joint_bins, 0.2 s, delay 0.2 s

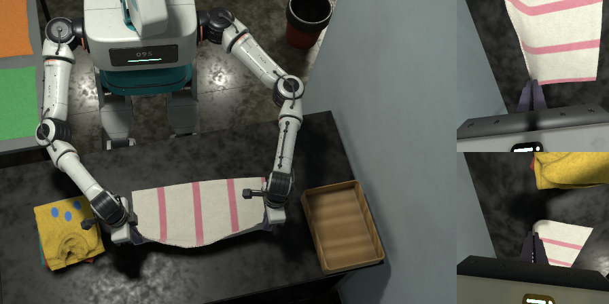R joints 74 11 -55 52 -113 90 123, 632 -68 104, 10 27 -96, -99 0 -11, 3. L joints 88 39 -88 57 87 -82 -71, 631 335 104, 14 -3 -99, -99 0 -14, 4. Torso joints 284. Base. Camera 1182 7 1882, -41 12 -90, 13 99 7

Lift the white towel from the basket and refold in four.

124 135 128 149 127 132 139 0 129 140 129 149 125 131 137 13 128 128 128 128
